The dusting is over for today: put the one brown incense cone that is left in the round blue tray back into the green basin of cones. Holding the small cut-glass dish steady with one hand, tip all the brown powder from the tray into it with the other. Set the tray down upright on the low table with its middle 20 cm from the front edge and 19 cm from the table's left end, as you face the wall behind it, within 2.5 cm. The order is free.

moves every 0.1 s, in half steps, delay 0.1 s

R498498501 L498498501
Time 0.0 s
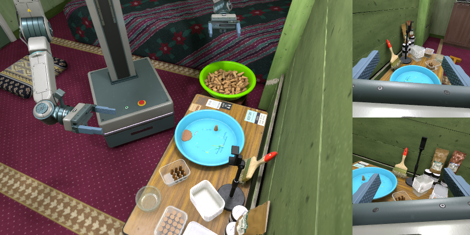C549 R435648376599507485488471405110e356611464 L545635484494507400400500506110e521572601

R502496496501502502500 L498498491502500499500
R506496488505506504500 L502500476504500499495
R516494475513514510500 L504502446510498500500
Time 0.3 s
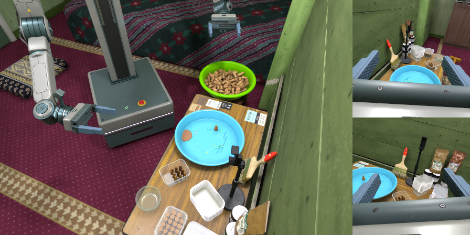C549 R435648376599507485488471405110e356611464 L545635484494507400400500506110e521572601

R525492460518524517500 L511506416517498499495
R532490450523530520500 L513508392523498500500
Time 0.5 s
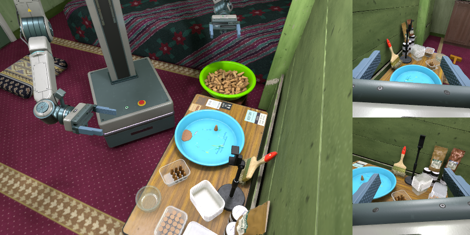C549 R436648374598510483486474405110e356611465 L545636480495509401400500505105e521573599

R533488447523532520500 L514510381526498500495
R531488448523530520500 L515510382524498499500
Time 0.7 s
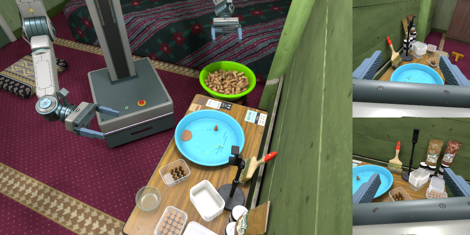C549 R439647370595517475479479405110e359611466 L546637471495516401400499505100e521577595

R529488452522528519500 L516508389523496497495
R526490455520526520500 L515506398522496499500
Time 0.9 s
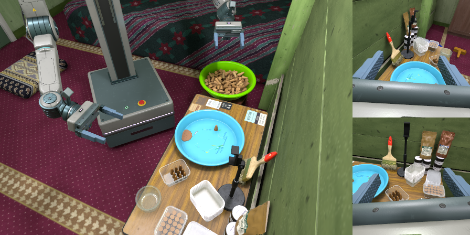C549 R442647366592525468472484405110e362611466 L548638461495523403400499504095e521583588

R525490458519526518500 L510506404523496500495
R524490459519526518500 L506508410524498499500
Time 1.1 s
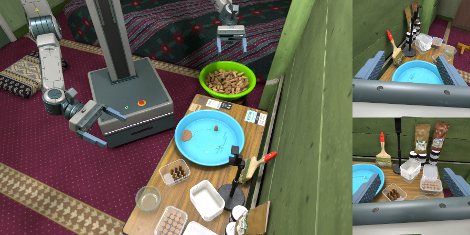C549 R445646362587532463465488407110e365611465 L549639451496529404400499503090e520588582

R525490458521528517500 L499510417527498499495
R527490454523530520500 L491514429532498498500
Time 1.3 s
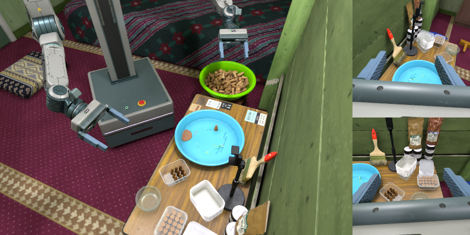C549 R447645358582539459459491409110e369610464 L550640443497535406400499503085e519592575

R529488450524532522500 L480516445534496499495
R529488450525532523500 L469518466539496498500
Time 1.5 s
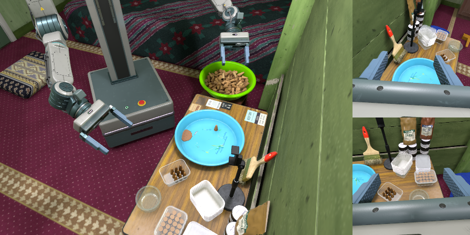C549 R449645354576546455452495413110e373609462 L549641436497543410400499502080e518596568

R526490455523530520500 L456520486542494498495
R520490464519524515500 L448518502544494499500
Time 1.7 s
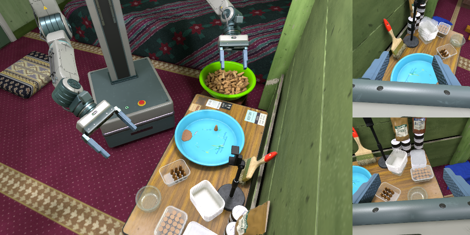C549 R452644350569555452444498417110e379607459 L547642432498552415400499501075e516599563

R513492477513516510500 L450516511542494498495
L459512512533496497500
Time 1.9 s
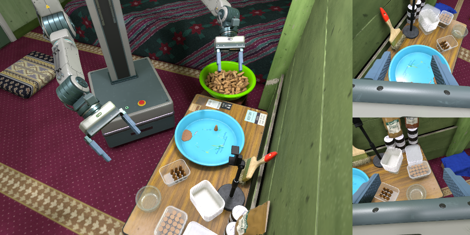C549 R454643346562561450437500422110e384605456 L543644432500562422400499500070e512602560

R500496497502504503500 L472506509522498499495
hold
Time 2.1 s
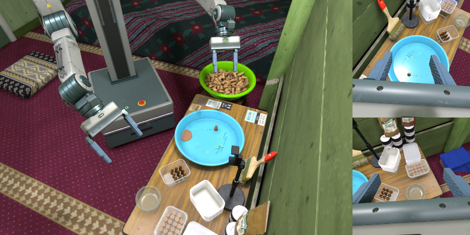C549 R455643345559563450435500424110e386604455 L540646433501569428400500498065e509604558

L494498502506500501495
hold
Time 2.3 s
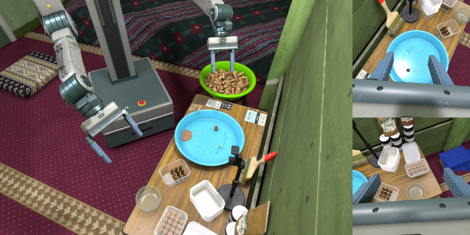C549 R455643345558564450434500425110e386604455 L537646433502574433400500498060e508605556

L498498501500500500495
hold
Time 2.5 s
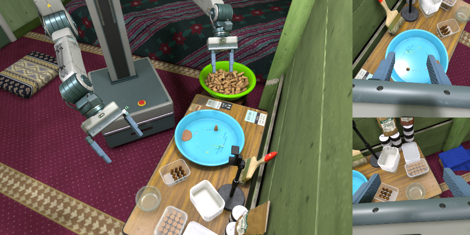C549 R455643345558564450434500425110e386604455 L537646433502574433400500498055e508605556

R498498501 L498498501499500498495
hold
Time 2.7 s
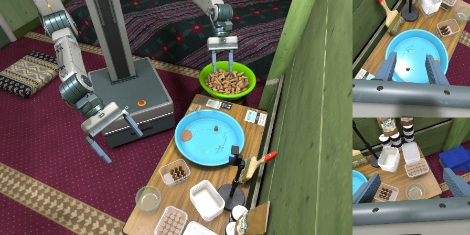C549 R455643345558564450434500425110e386604455 L537646433502574433400500498050e508605556

L498498501500500500500
hold
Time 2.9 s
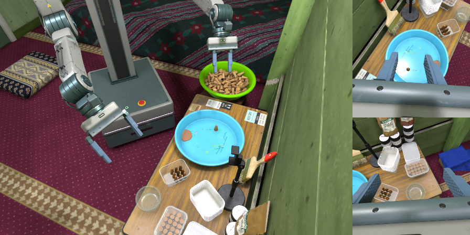C549 R455643345558564450434500425110e386604455 L537646433502574433400500498045e508605556

hold
R497496502 L498496501
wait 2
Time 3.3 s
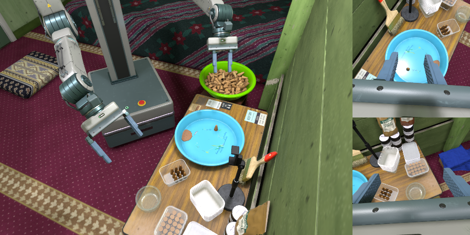C549 R455643345558564450434500425110e386604455 L537646434502574433400500498045e508605556

R497496500
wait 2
R498498501 L498498501
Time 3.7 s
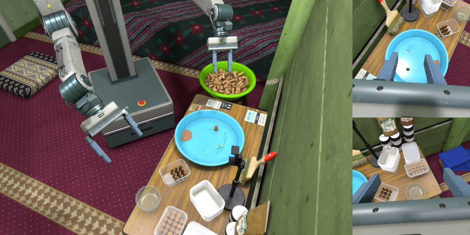C549 R455643345558564450434500425110e386604455 L537646434502574433400500498045e508605556

R498504501e500506497 L498504501e498508497
R498514501e502516499 L498514501e498518497
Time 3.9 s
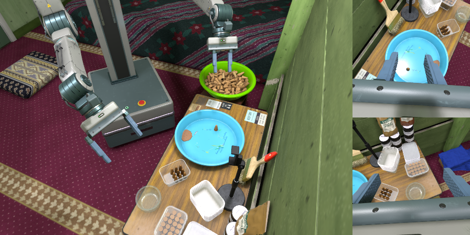C549 R455643345558564450434500425110e386604455 L537646434502574433400500498045e508605556

R498526501e502530499 L497526500e498532497
R498538501e502540499 L497536500e500542497
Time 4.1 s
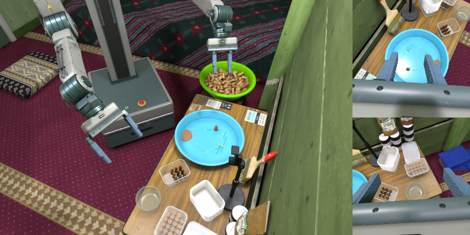C549 R455644345558564450434500425110e386605455 L537648434502574433400500498045e508606556

R498548501e500548497 L498546501e498550497
R498556501e500550497 L498556501e498554497
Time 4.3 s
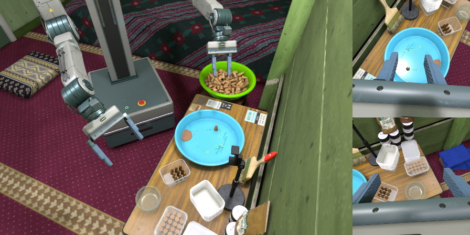C549 R455647345558564450434500425110e386608455 L537651433502574433400500498045e507609556

R498558501e500552497 L498560501e495554496
R498558501e500550497 L498558501e496554495
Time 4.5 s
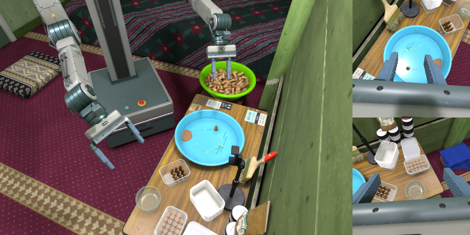C549 R455653345558564450434500425110e386612455 L537657434502574433400500498045e507613556

R498554501e500550497 L500552500e498552497
R498548501e500550497 L500546500e500552497
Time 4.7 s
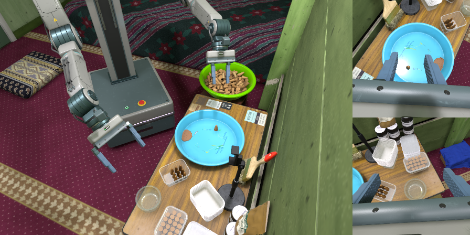C549 R455658345558564450434500425110e386617455 L537662434502574433400500498045e507618556

R497546500e500550497 L498546501e500552497
R497548500e500550497 L498548501e499552498
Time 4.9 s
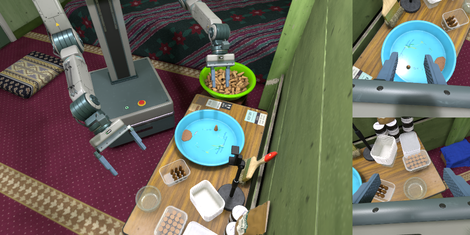C549 R455662345558564450434500425110e386621455 L537666434502574433400500498045e507622556

R498548501e500550497 L498548501e499552498
R498548501e502550499 L498546501e500552497
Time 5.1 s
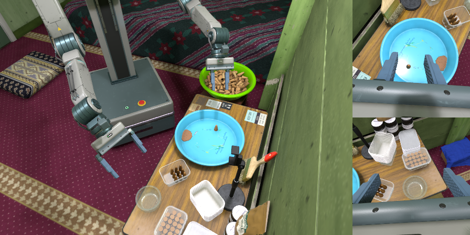C549 R455666345558564450434500425110e386625455 L537670434502574433400500498045e507627556

R500548500e502550499 L497548500e499552498
R500548500e500550497 L498548501e499552498
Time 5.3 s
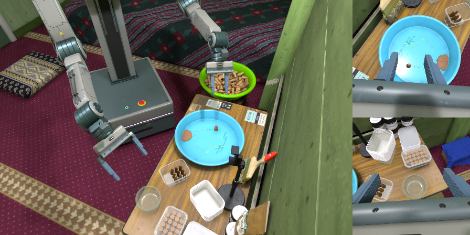C549 R455672345558564450434500425110e386630455 L537675434502574433400500498045e507631556

R500548500e500550497 L498548501e500552497
R498550501e502552499 L500548500e500552497
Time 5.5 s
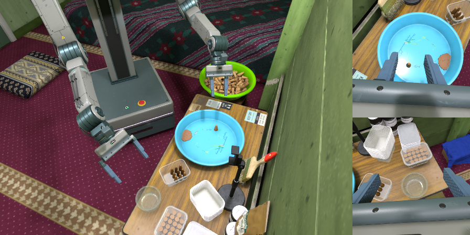C549 R455676345558564450434500425110e386634455 L537680434502574433400500498045e507635556

R498548501e500552500 L500548500e500554497
R498550501e500552500 L500550500e500554497
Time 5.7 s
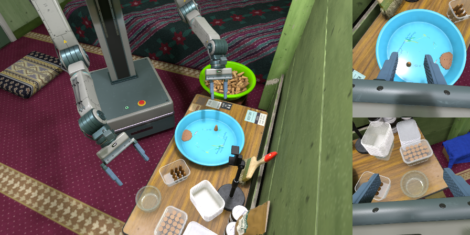C549 R455681345558564450434500425110e386639455 L537684434502574433400500498045e507640556

R498550501e500552497 L498550501e499554498
R498550501e500552497 L498550501e499554498
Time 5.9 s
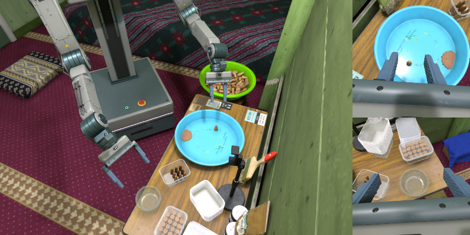C549 R455685345558564450434500425110e386643455 L537689434502574433400500498045e507644556

R498550501e500552497 L498548501e499554498
R498548501e502552499 L498546501e500554497
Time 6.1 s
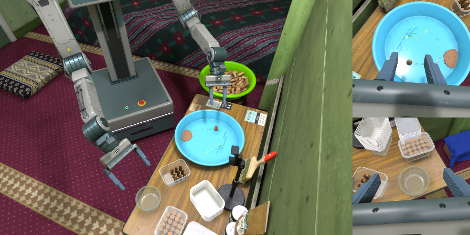C549 R455690345558564450434500425110e386648455 L537693434502574433400500498045e507649556

R498548501e502552499 L498548501e500554497
R498550501e500552497 L500550500e499554498
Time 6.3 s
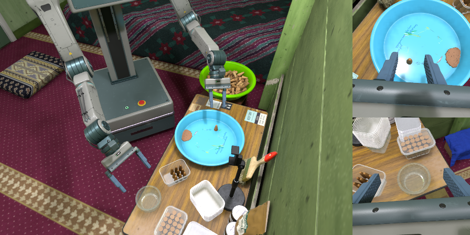C549 R455694345558564450434500425110e386652455 L537698434502574433400500498045e507653556

R500550500e500552497 L500550500e499554498
R500550500e500552497 L500550500e499554498
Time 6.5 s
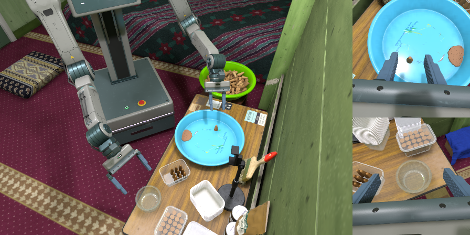C549 R455699345558564450434500425110e386657455 L537702434502574433400500498045e507658556

R500546500e500552497 L498546501e499554498
R498540501e500552500 L498540501e503552500
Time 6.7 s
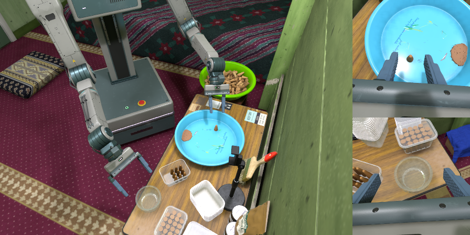C549 R455703345558564450434500425110e386661455 L537707434502574433400500498045e507663556

R498530501e500546500 L498530501e504544499
R498518501e500530500 L500518500e502530499
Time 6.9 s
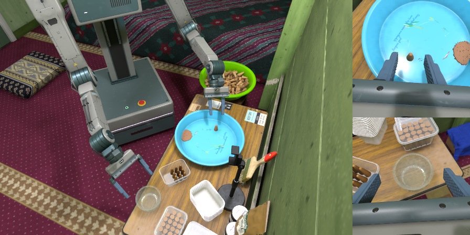C549 R455707345558564450434500425110e386666455 L537710434502574433400500498045e507667556

L500508500
hold
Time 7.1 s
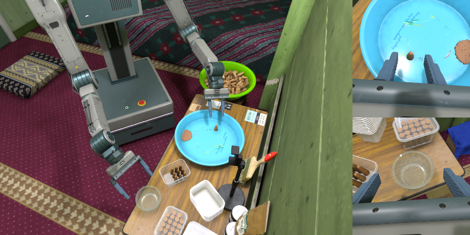C549 R455708345558564450434500425110e386669455 L537712434502574433400500498045e508670556

hold
L499510496
L497522490500500500497
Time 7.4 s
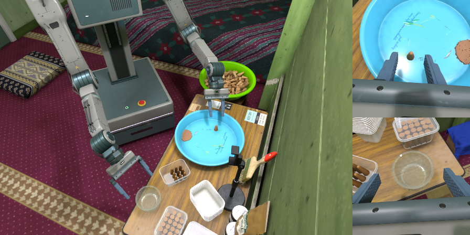C549 R455708345558564450434500425110e386670455 L537712433502574433400500498045e508670556

L497540480
L498550474
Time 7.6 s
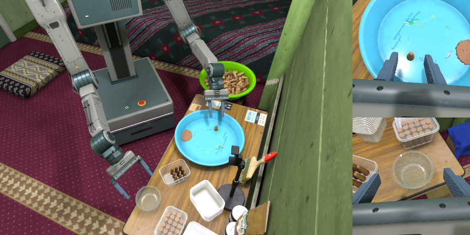C549 R455708345558564450434500425110e386670455 L537714433502574433400500498045e507671555

L500554470
L499550473500500500497
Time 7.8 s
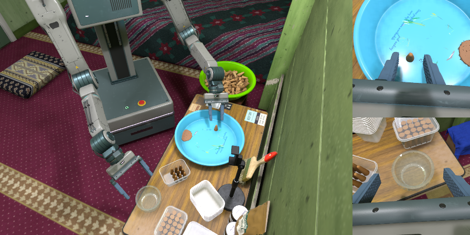C549 R455708345558564450434500425110e386670455 L537717431501574433400500498042e505672552

L500542477
L499532483500498500497
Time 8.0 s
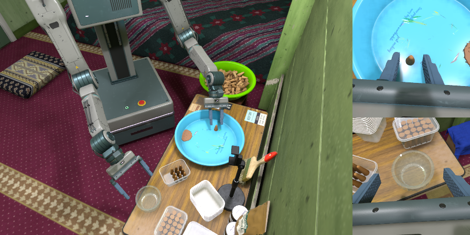C549 R455708345558564450434500425110e386670455 L537722429501574433400500498039e503674548

L500520490
hold
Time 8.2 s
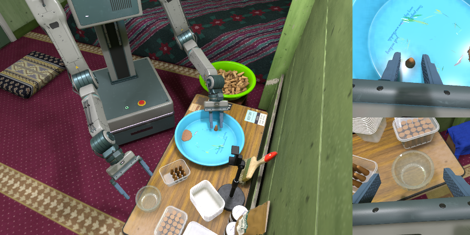C549 R455708345558564450434500425110e386670455 L537726426501574433400500498036e501674546

hold
L498498501502500499497
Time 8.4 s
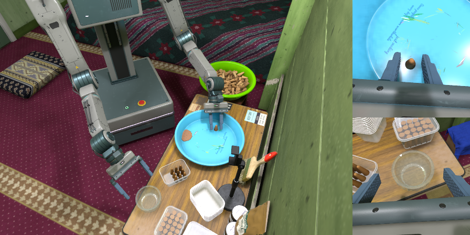C549 R455708345558564450434500425110e386670455 L537728426502574433400500497036e501675545

hold
L500496500500500500497
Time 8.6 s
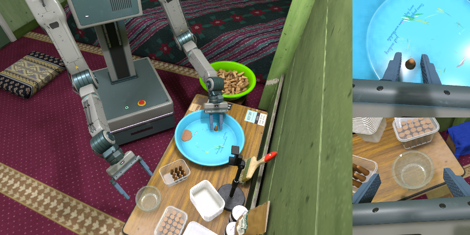C549 R455708345558564450434500425110e386670455 L537728426502574433400500497033e501675545

L500496500
L500496500499500498497
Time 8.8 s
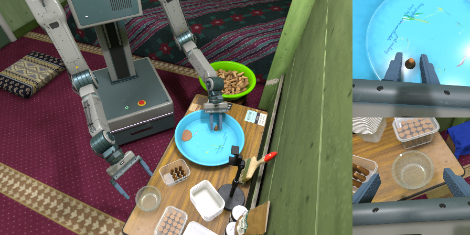C549 R455708345558564450434500425110e386670455 L537728426502575434400500497030e501675545

hold
L498498501500500500497
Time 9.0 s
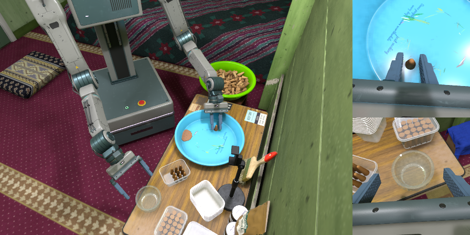C549 R455709345558564450434500425110e386670455 L537728426502574433400500497027e501675545

hold
L500498500500500500497
